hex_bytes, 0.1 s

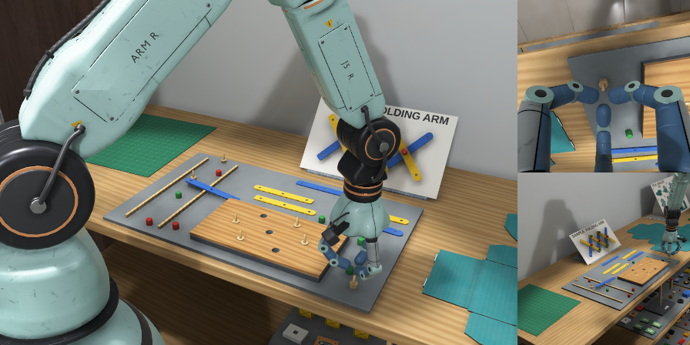R 156 568 703, 0 100 0, -35 0 94, 13, tips 0 -15 133, 13 7 132, -13 7 132. Base. Camera 618, -1 47 88, 100 1 0

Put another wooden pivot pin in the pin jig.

7F6808858800800800E7B800800800800800800800800800800800800
